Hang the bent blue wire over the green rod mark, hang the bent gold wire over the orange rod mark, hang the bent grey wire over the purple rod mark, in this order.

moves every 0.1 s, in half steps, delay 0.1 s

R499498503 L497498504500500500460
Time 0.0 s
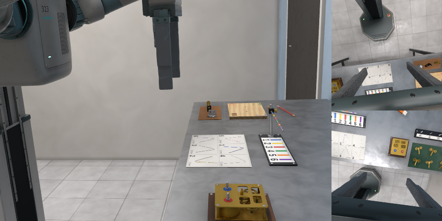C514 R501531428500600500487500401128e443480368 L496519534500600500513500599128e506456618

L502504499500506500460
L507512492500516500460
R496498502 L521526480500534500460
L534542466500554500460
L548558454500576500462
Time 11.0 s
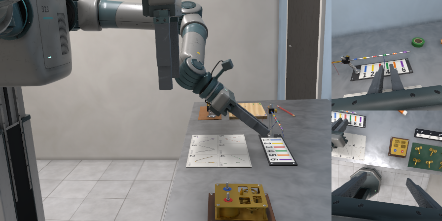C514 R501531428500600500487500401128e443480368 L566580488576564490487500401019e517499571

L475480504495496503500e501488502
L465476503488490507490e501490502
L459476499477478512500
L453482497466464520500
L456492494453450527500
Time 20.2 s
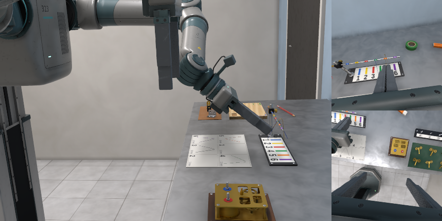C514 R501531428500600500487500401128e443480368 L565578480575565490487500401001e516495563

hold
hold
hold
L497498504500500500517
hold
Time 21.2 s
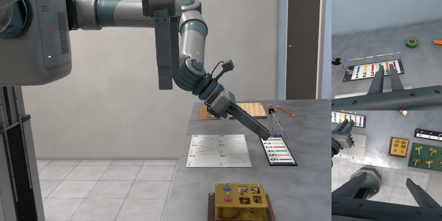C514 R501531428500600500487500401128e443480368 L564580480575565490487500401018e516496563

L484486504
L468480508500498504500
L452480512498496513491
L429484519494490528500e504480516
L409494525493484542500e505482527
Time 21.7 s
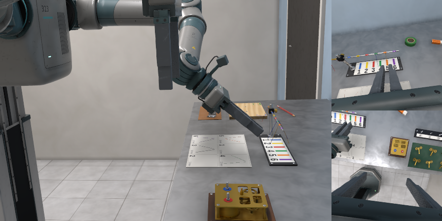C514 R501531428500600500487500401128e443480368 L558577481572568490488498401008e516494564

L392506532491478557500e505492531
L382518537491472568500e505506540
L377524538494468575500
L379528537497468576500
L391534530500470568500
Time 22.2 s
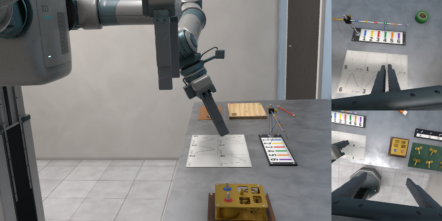C514 R500531428500600500487500401128e443480368 L534580488535594496511492401008e517493572

L408542528502474555500
L436546520503482539500
L460548514501488524500
L481540508502494512500
L491528505
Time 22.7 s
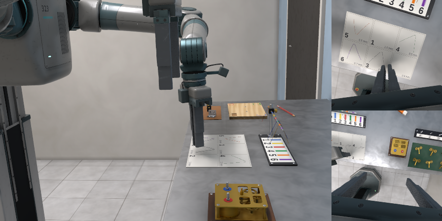C514 R501531428500600500487500401128e443480368 L518590493502600500528499404008e517503576

L496514502
hold
hold
hold
L500500504497502499505
L504500507
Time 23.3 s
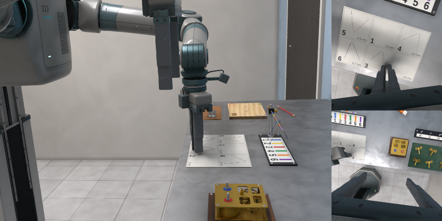C514 R500531428500600500487500401128e443480368 L517593493500600501529501404008e517506576

L505500509498502501495
L505500509500504500500
L505502509
L505502509500504500500
L504502507498502501500
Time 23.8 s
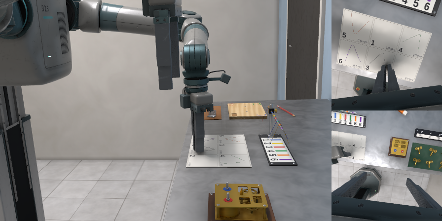C514 R501531428500600500487500401128e443480368 L519593494500600500526500404007e517506577

L501504506
L500504504
L499506503
L498506501
L496506502
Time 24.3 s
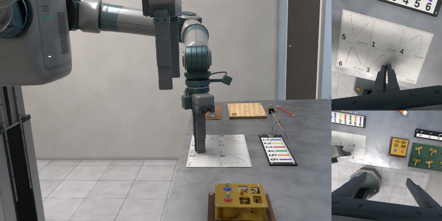C514 R501531428500600500487500401128e443480368 L519595495500600499526499403007e516507579

L496498502
hold
hold
hold
hold
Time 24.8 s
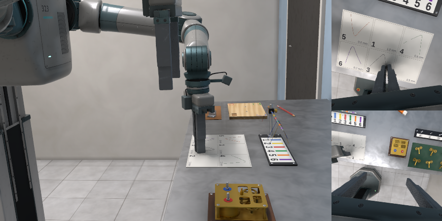C514 R501531428500600500487500401128e443480368 L519595495500600499526499403007e517507578

hold
L499498503500500500497
hold
hold
L498498501
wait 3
L499498503500500500519
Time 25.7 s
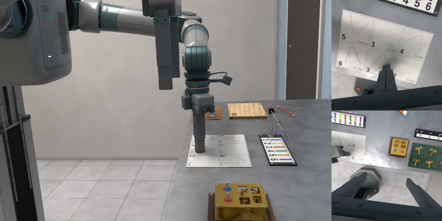C514 R501531428500600500487500401128e443480368 L519595495500600500526500403000e516507578

hold
hold
L496498502
hold
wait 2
L499498503499500498490
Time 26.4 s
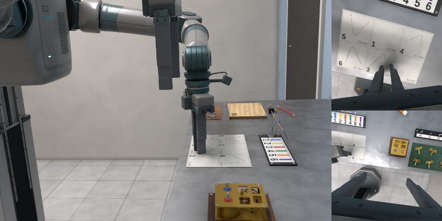C514 R501531428500600500487500401128e443480368 L519595495500600500526500403019e516507578

hold
hold
hold
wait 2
L498498501500500500497
hold
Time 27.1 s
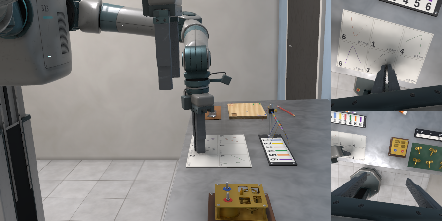C514 R501531428500600500487500401128e443480368 L519595495500600499526499403008e516507579

hold
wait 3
L497492504
L497484504
L499470503
L498458501
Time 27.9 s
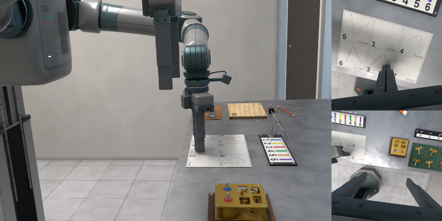C514 R501531428500600500487500401128e443480368 L519594495500600499525499403001e517506579

L500446500
L504438500501502497500
L518436491499506489500
L535438481498510479500
L554444469497514468500
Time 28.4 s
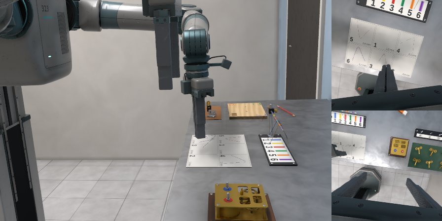C514 R501531428500600500487500401128e443480368 L521582494503600499524498403001e518499579

L571450458498518458500
L584454449498522449500e496452454
L594454446500524444500
L597454444502524440500
L598456446504524439500
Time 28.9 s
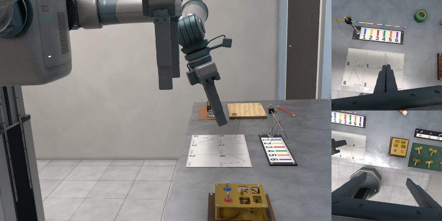C514 R501531428500600500487500401128e443480368 L537571485534594495508492401001e517489571

L597462449506520443500
L593470458504518448500
L583480468504514457500
L571490481505510466500
L551496489504508478500
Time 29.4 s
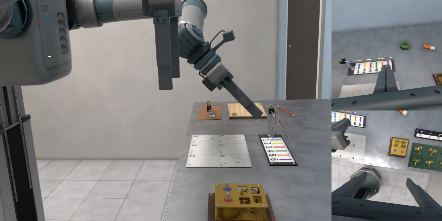C514 R501531428500600500487500401128e443480368 L559564474568572491490497401001e516485560

L534498496501504486500
L515498499
hold
L499498503
hold
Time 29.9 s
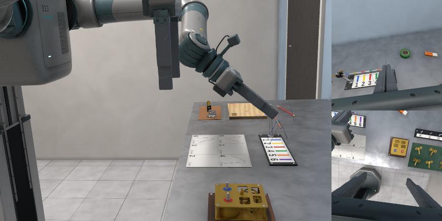C514 R501531428500600500487500401128e443480368 L567563472576565490487500401001e515487557

hold
L497506504
L496514502
L492528502
L490540503
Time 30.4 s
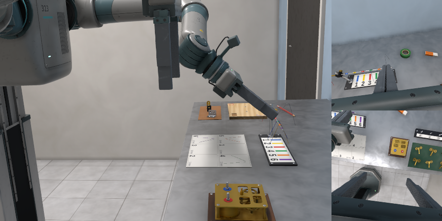C514 R500531428500600500487500401128e443480368 L567565472576565490487500401001e515488557

L488552504499500498500
L488556504
L488552504
L488540504
L490526503
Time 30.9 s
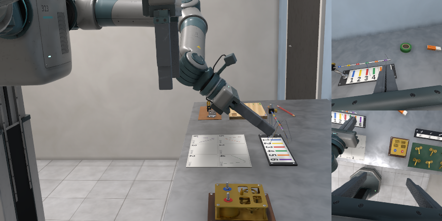C514 R501531428500600500487500401128e443480368 L565576472576564490487500401001e514496556

L495514503
L496506502
hold
hold
hold
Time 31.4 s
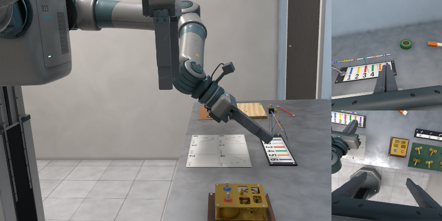C514 R501531428500600500487500401128e443480368 L564580472576564490487500401001e514499556

L499498503500500500517
Le499496494
hold
L496496502
L496496502
hold
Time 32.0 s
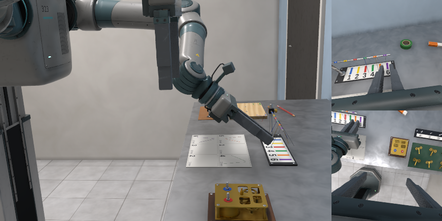C514 R501531428500600500487500401128e443480368 L564580472576564490487500401018e514498555

hold
L493494504
L486486503
L473474505
L461462507500500500522
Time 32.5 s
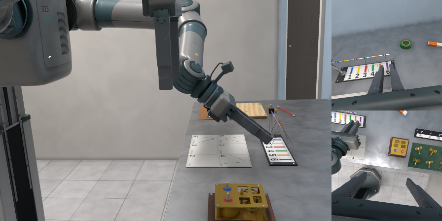C514 R501531428500600500487500401128e443480368 L563579472576564490487500401018e514497555

L449448511
L443436512
L443432512
L448436509
L461450507
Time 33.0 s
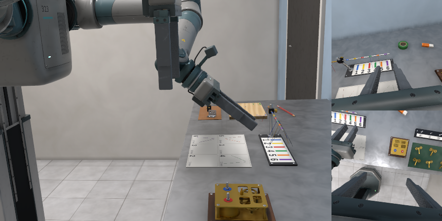C514 R500531428500600500487500401128e443480368 L552568474576564489486500401040e515490557

L473464505
hold
L495490503
hold
hold
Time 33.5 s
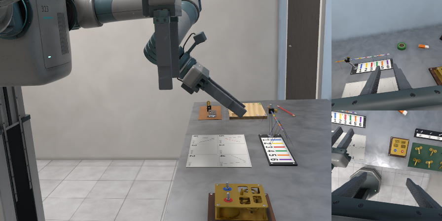C514 R501531428500600500487500401128e443480368 L547561475576564490487500401040e515485558

hold
hold
hold
hold
hold
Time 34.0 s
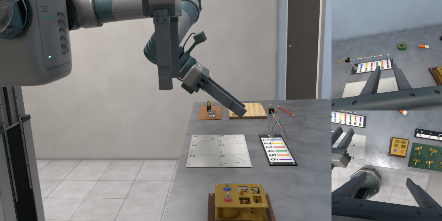C514 R501531428500600500487500401128e443480368 L547561475576564490487500401040e515485557

hold
hold
hold
hold
hold
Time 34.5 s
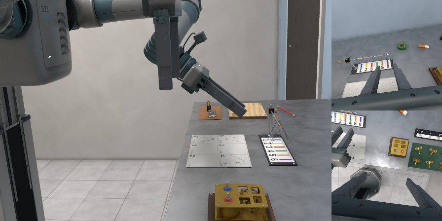C514 R501531428500600500487500401128e443480368 L547561475576564490487500401040e515485557

done
